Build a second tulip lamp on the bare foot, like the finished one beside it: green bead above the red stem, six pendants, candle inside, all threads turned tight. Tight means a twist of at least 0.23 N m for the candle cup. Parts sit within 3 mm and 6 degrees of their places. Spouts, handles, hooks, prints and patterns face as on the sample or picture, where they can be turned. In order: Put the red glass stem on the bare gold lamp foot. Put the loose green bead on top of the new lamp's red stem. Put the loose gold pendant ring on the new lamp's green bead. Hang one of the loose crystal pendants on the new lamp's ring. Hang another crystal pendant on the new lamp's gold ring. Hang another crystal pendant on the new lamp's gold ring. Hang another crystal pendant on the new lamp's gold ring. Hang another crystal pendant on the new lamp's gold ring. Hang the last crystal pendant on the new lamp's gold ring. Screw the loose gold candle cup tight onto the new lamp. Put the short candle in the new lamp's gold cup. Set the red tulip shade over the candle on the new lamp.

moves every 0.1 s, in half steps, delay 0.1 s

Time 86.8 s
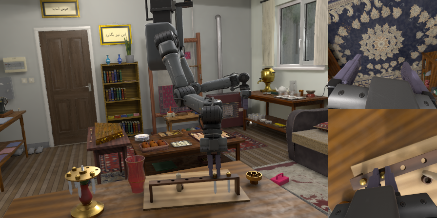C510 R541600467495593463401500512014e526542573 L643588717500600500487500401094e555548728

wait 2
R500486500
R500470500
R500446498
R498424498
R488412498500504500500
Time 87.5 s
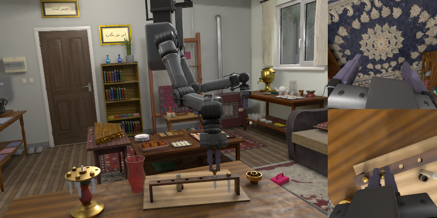C510 R541594467495593463401500512014e524542573 L643588717500600500487500401094e555548728

R474410498500506500500
R450420498502510500500
R424436496502512500500
R408450496500512500500
R401460497500514500500
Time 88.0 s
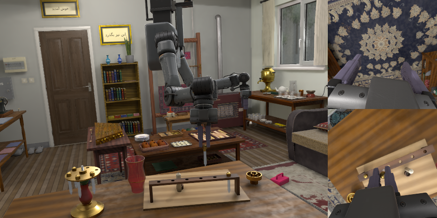C510 R530571466493593463402500519014e512540567 L643588717500600500487500401094e555548728

R397468496500514500500
R396474494500514500500
R395480496500514500500
R397480496500512502500
R395484496500512502500
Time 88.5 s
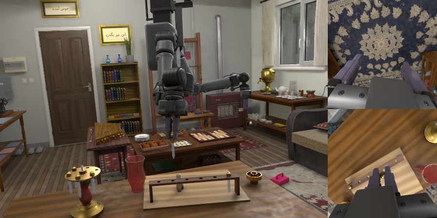C510 R502563465489593464405501531014e500539566 L643588717500600500487500401094e555548728

R393488495500514500500
R393492495500514500500
R395494496502512502500
R395494496500512502500
R393496495500514500500
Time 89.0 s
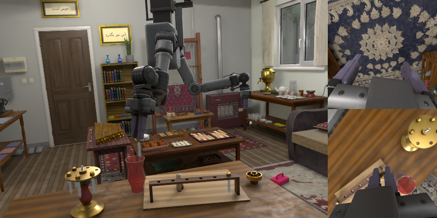C510 R473560463484593466409500542014e492536563 L643588717500600500487500401094e555548728

R395502496500514500500
R397506496500512502500
R405514497500512502500
R419520497500512500500
R450522498
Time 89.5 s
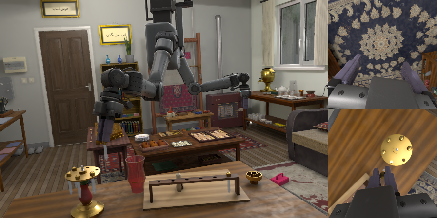C510 R445561462481593469415500553014e487530558 L642588717500600500487500401094e555548728

R478522499500504502500
R494514499
R500506500
R500500500
hold
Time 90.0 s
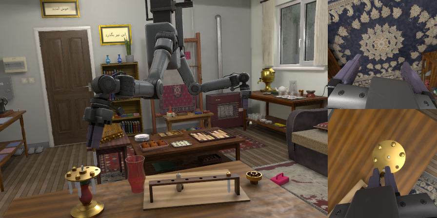C510 R438565462479593469417500556014e486528557 L643588717500600500487500401094e555548728

R500502500
R500510500
R500520500
R500534500
R502544500
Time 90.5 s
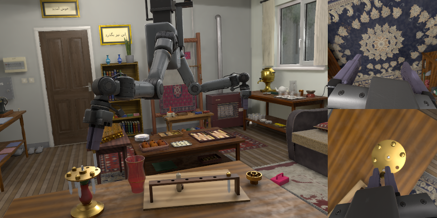C510 R437568462479593469417500556014e487528557 L643588717500600500487500401094e555548728

R502556500
R500562500
R500552500
R500534500
R500516500e509500497
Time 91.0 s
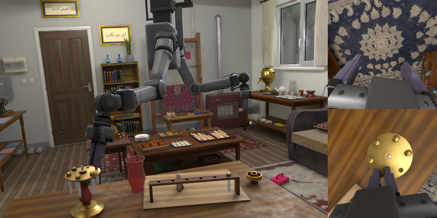C510 R438582462479593470417500556014e490529557 L643588717500600500487500401094e555548728

Re507498497
hold
hold
R500500500500500500513
hold
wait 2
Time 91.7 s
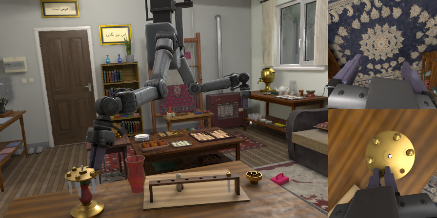C510 R438584462479593469417500556014e491529556 L643588717500600500487500401094e555548728

hold
hold
hold
hold
R500488500
R508478499500498500500
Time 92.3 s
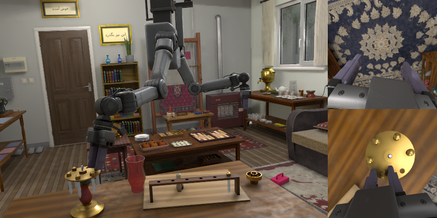C510 R438584462479593469417500556027e491529556 L643588717500600500487500401094e555548728

R532476501500494500500
R562480502500490500500
R588488504500488500500
R605494504500486500500
R609498505500486500500
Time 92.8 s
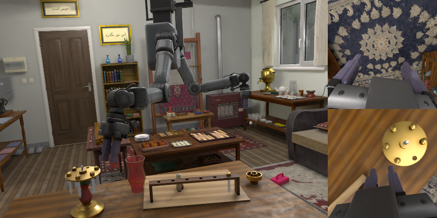C510 R453579462481593467413500549027e495534560 L643588717500600500487500401094e555548728

R609502503500486500500
R611504503500486498500
R611506503500486498500
R609508503500484500500
R609510505500484500500
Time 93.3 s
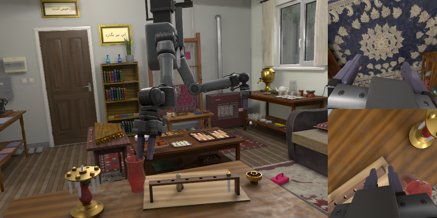C510 R484579464486593465407500537027e504540567 L643588717500600500487500401094e555548728

R609512505500486498500
R609512503500486498503
R609512503500484500500
R609514505500484500500
R609516505500484500500
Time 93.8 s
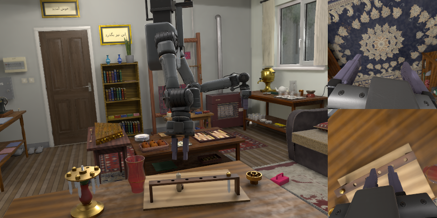C510 R514583465491593463403500523028e512542571 L643588717500600500487500401094e555548728

R609518505500486500500
R609522505500486498500
R607524505500484498500
R597528503500486500500
R583530503500488500500
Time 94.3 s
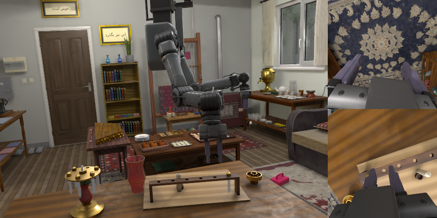C510 R544589467496593463400500509030e524541572 L643588717500600500487500401094e555548728

R554530502500492500500
R524526502500496500500
R506514501
R500504500
hold
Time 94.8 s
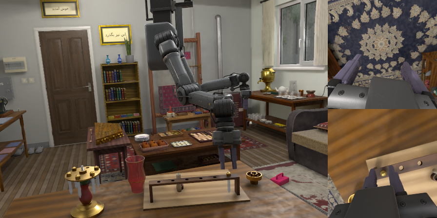C510 R554595468498593463400499504030e530539572 L643588717500600500487500401094e555548728

R500500500
R500502500
R500510500
R500520502
R502524502
R500522500e512498502
R500512500500500498500
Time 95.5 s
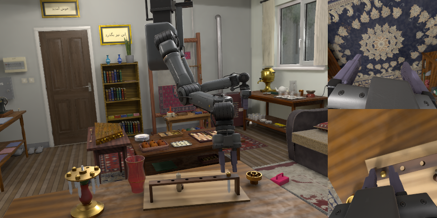C510 R554598468498593463400499504030e531539572 L643588717500600500487500401094e555548728

hold
hold
R500500500500500500470
hold
hold
hold
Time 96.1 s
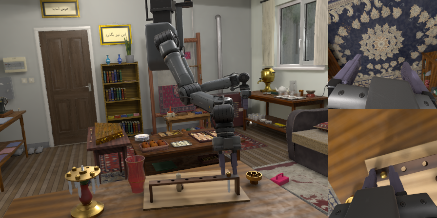C510 R554600468499593463400500504030e533539572 L643588717500600500487500401094e555549728

hold
hold
hold
hold
R498488500
R498472500
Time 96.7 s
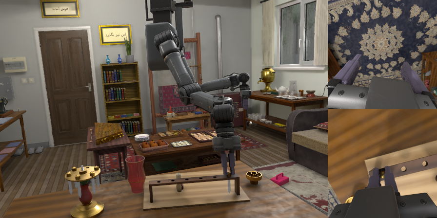C510 R554600468499593463400500504014e533539572 L643588717500600500487500401094e555549728

R500448498
R500426500
R490414500
R476414500500502500500
R449426500500504500500
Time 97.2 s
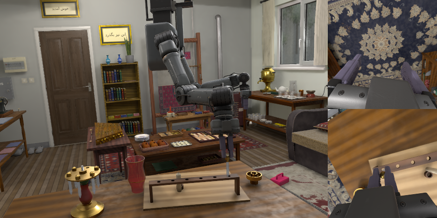C510 R552582468499593462400500504014e528539571 L643588717500600500487500401094e555549728

R425438500502506500500
R407452500502508500500
R401460499500508502500
R399470500500506502500
R399474500500506500500
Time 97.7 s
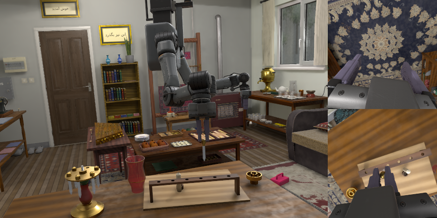C510 R530567468496593463401500510014e512540567 L643588717500600500487500401094e555549728

R399478500500506500500
R396482502500506500500
R396484502500506500500
R394486502500508502500
R397488500500508502500
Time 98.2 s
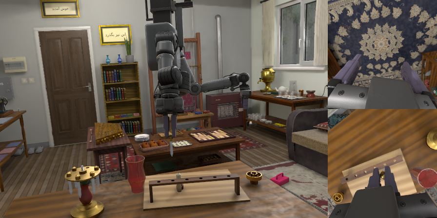C510 R501562468495593463401501516014e501541568 L643588717500600500487500401094e555549728

R397490500500506500500
R396492502502506500500
R394494502500506502500
R395494500500506502500
R396498502500508500500
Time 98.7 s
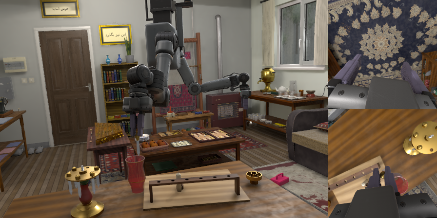C510 R472559468492593463402500521014e495539567 L642588717500600500487500401094e555549728

R394498502500508500500
R394500502500506502500
R397504500500506502500
R399508500500506500500
R407512502500506500500
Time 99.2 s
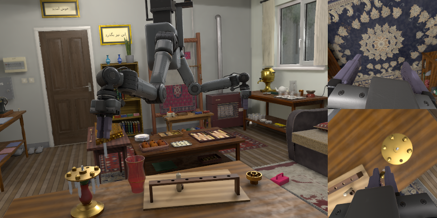C510 R443560468490593464404500527014e489534562 L643588717500600500487500401094e555549728

R421518502500506502500e481472479
R451522500500504502500
R480520499
R494514501
hold
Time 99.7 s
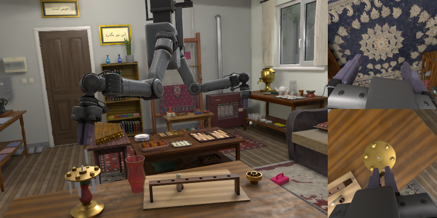C510 R429565468489593465405500531014e486528557 L643588717500600500487500401094e555548728

hold
hold
hold
R502510500
R500522498
R500536500
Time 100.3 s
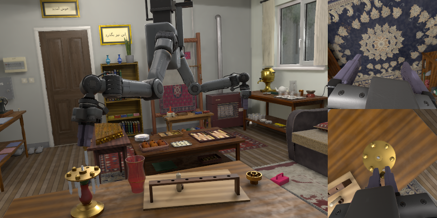C510 R429567468489593465405500531014e486529557 L642588717500600500487500401094e555548728

R500544500
R500556500
R500562500
R500550500
R502536500
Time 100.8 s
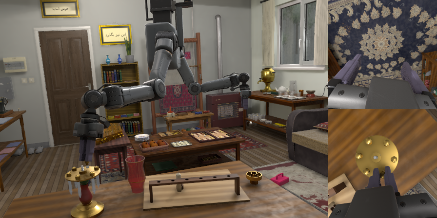C510 R428581468489593465405500531014e488529557 L643588717500600500487500401094e555548728

R500518500
hold
hold
hold
R500500500500500500513
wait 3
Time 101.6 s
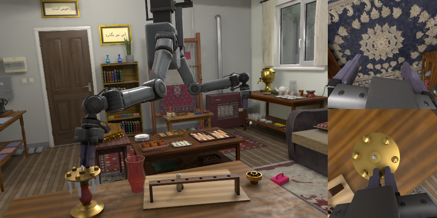C510 R428584467489593464405500531014e489530557 L643588717500600500487500401094e555548728

hold
hold
hold
hold
R502488500502500500500
R508474499504500499500
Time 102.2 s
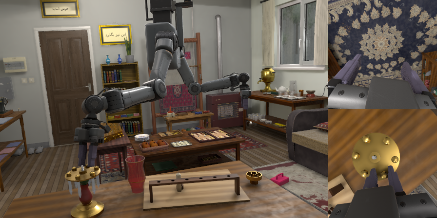C510 R429584468489593465405500531027e489530557 L643588717500600500487500401094e555548728

R533468495509496497500
R564470490513494496505
R591480490517492495500
R605490490521492493510
R608498495523492494500
